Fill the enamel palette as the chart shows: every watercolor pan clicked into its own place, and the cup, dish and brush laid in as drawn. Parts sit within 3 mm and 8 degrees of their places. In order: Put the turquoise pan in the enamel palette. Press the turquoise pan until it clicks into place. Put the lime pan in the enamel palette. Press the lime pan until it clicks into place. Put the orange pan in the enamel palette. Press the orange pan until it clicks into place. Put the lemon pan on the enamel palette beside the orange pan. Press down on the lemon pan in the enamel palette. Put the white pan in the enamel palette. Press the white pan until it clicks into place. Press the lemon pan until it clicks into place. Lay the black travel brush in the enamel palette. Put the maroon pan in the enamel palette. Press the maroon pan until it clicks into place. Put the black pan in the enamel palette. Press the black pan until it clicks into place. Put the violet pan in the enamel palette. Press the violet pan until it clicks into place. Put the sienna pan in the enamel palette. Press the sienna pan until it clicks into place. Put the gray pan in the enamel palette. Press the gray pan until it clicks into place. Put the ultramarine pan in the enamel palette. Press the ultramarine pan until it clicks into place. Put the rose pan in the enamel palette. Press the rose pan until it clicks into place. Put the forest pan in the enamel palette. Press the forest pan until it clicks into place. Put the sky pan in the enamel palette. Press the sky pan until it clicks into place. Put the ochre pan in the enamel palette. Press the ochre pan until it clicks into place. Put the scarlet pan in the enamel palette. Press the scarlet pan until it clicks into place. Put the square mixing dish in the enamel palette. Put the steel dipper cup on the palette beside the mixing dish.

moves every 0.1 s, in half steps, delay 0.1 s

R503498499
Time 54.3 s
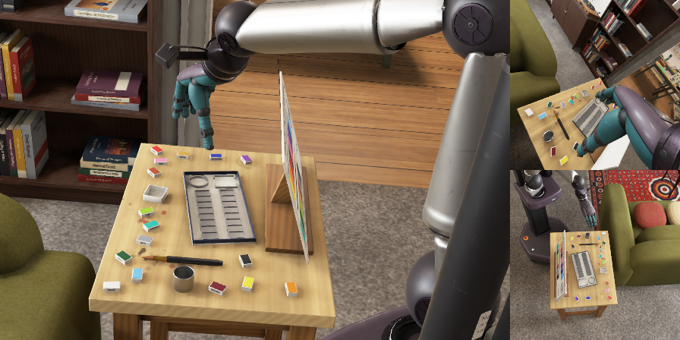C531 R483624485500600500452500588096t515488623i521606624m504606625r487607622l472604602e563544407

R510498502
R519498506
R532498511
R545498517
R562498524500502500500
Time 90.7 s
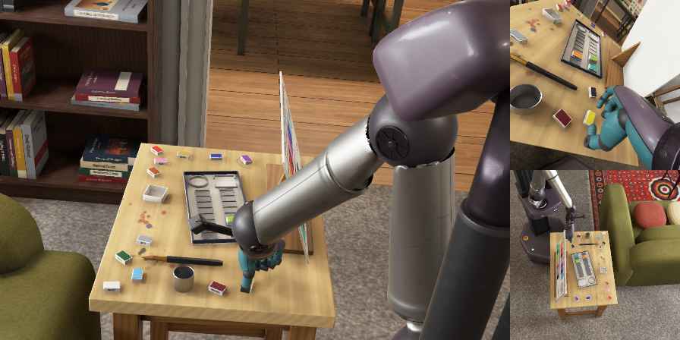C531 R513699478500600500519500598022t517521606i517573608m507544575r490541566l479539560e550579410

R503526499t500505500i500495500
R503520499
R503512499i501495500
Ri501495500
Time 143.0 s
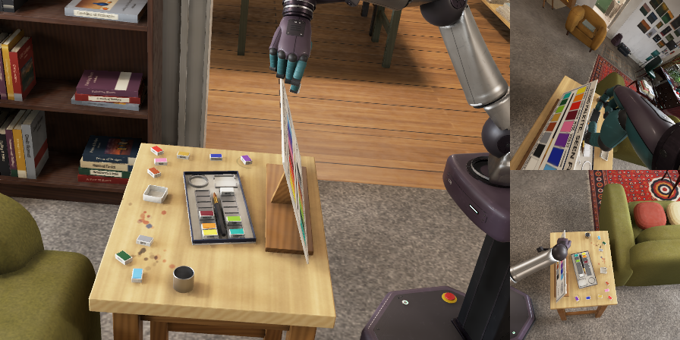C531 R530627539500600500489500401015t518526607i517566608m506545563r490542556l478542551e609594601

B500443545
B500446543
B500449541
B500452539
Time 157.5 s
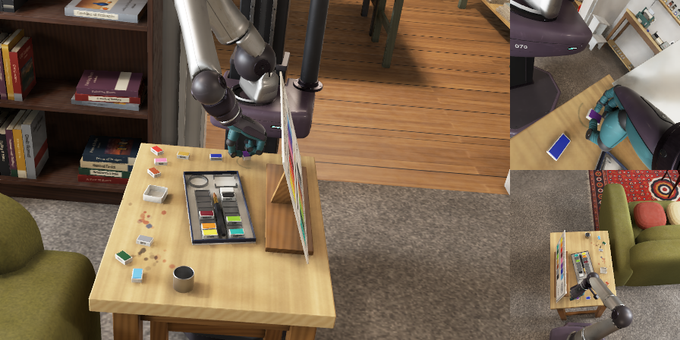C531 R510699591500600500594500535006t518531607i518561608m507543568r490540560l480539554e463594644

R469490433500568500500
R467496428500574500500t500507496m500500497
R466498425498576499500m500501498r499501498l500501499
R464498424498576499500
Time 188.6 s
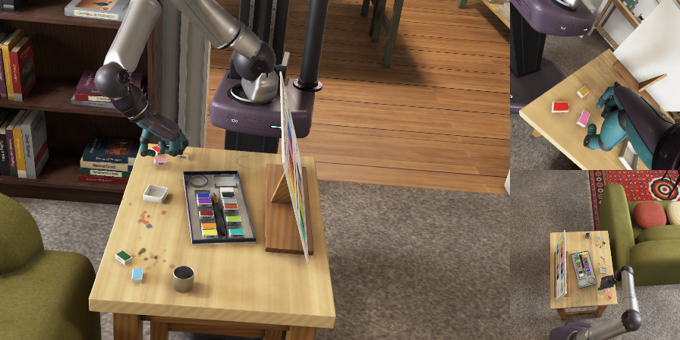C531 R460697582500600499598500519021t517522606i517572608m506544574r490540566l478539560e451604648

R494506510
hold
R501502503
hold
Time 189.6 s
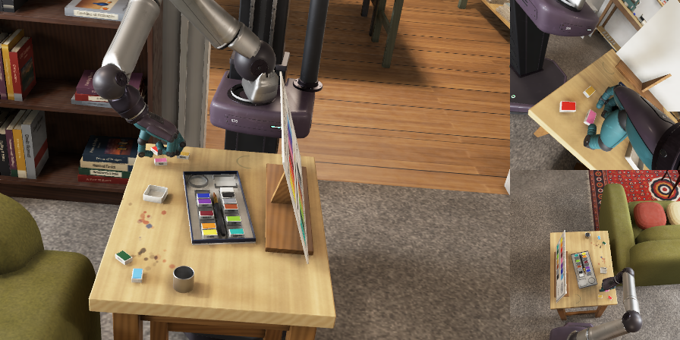C531 R459700583500600499598500519021t517522606i517572608m506544574r490540566l478539560e450605649

R502518501
Ri501495500
Rt500502500i500495500
R501500503t500498500i500499499
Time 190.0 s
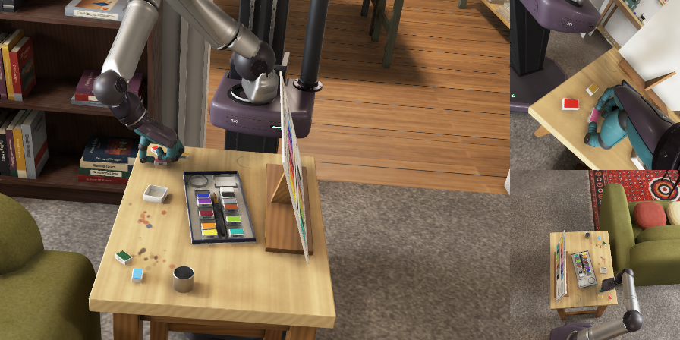C531 R459703583500600499598500519015t517526606i517568608m506544574r490540566l478539560e448607648

Rt500501499i501496498m500500498r500501498l501500498
Rt500505498i501494497m500500497r500500497
R502492501t500507498i501494498m500500497l501500497
R503482499t501508498i501492498m500500497r500500497
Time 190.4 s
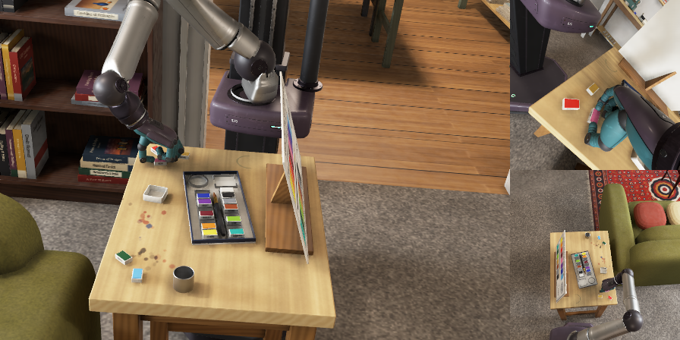C531 R459703583500600499598500519015t517526606i518566607m506544572r490540564l479539558e448607648

R509470489i501491497m500500497r500500497l501501497
R519464475m500500497r500500497
R534464449t500508497m500500497r500500497l500500498
R549468425500502500500m500500497r500501497l500500498
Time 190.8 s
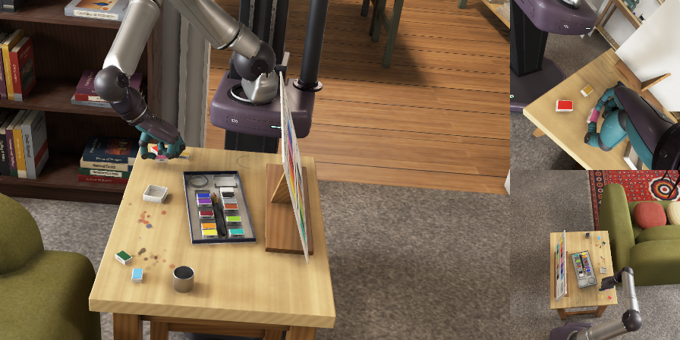C531 R460699581500600499598500519014t518526607i517566608m506544568r490540561l479540555e450606648

R563478401
R574488384m500500497r500501497l500501498
R582494376500502500500
R584496372
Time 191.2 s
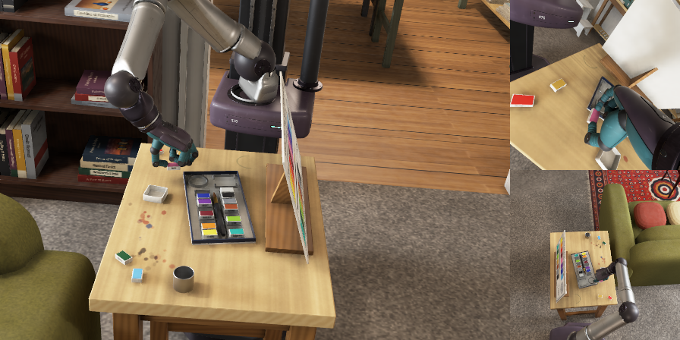C531 R472696562500600500598500518014t517526607i517566608m506544564r490541557l478540552e452609634

R583498374m500501498r500501499l500501499
R580498380498502499500
R570498395
R557500415498502499500r500501499l500501499
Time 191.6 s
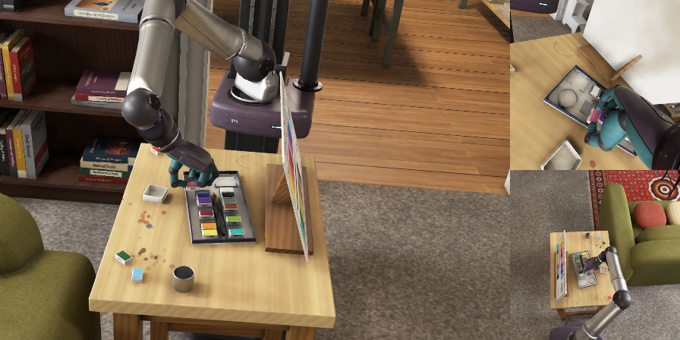C531 R483695545500600500599500517015t517526607i517566608m506545562r490542557l478541551e455614621

R540502441
R524506462499502502500
R512508481
hold
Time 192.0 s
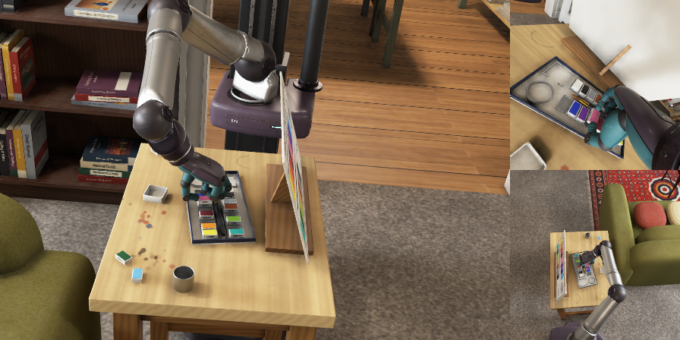C531 R489696535500600500599500516015t517526607i517566608m506545562r490542556l478542551e460619611

R503504499
R501502503498500499500
R501500503
hold
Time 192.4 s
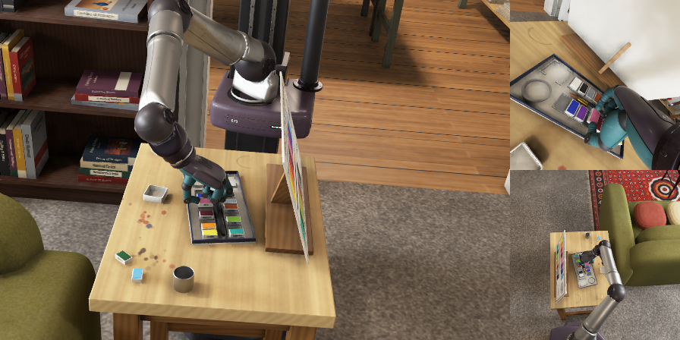C531 R489697534500600500599500516015t517526607i517566608m506545562r490542556l478542551e460619610

hold
R501508503500498500500
R501516503500496500500t500506497i501494498
R501520503t500502499i500498499
R501516503t500499500i500501500
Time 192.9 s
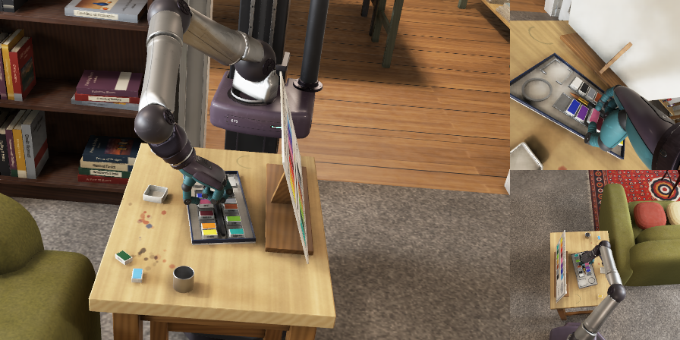C531 R489698534500600499599500517015t517526607i517566608m506545562r490542556l478542551e460620610

Rt500496501i500503500
Rt500495500i500504500
R500492500t500498500m500499502r500499502l500499501
R500484500t500506499i500494500m500499512r500498510l501497509
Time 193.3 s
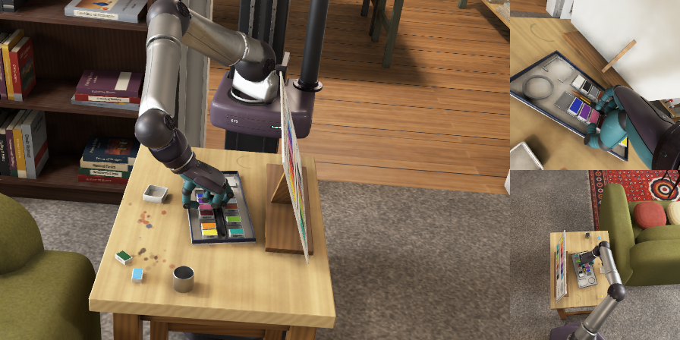C531 R490700534500600500598500518019t517523608i517569608m506545562r490542556l478542551e460621609

R498484499t500511499i500495499
R497492501t500505499i501494499
R497500501t500502500i501496500
R497506501t500499500
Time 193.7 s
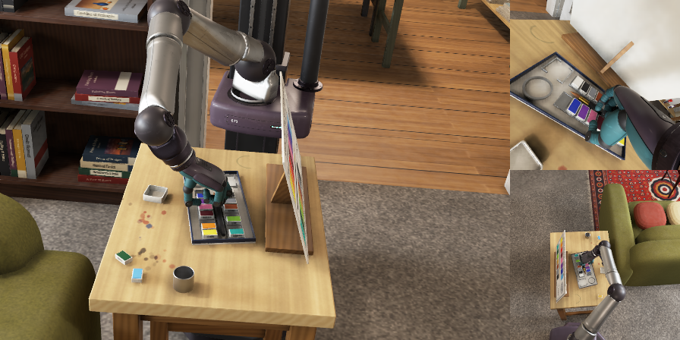C531 R489698534500600499598500518009t517530606i518565608m507544574r490540565l479539559e460620610

R499514502t500501500
R499520502t500503500
R499524502t500501499i500498499
R499528502t500503499i500496499m500500498r500500499l500500499
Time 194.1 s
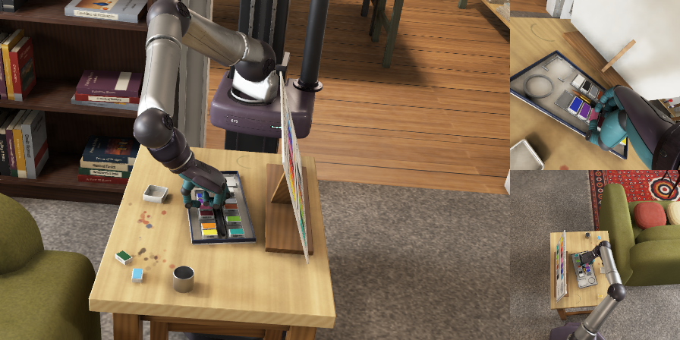C531 R489700534500600499598500518007t517530606i518561607m507544574r490540566l479539559e460621609

R499528502t501505498i501493498m500500497r500500497l501500497
Rt501506498i501493498m500500497
Rm500500497r500500497
R495522502m500500497r500500497l501500498
